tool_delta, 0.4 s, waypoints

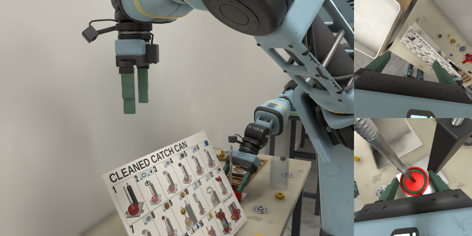R 178 462 1020, -51 74 -43, -64 1 77, 79. L -82 104 630, 0 100 0, 10 0 99, 110. Base. Camera 515, 0 21 98, 100 2 0

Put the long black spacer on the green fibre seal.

R499500494
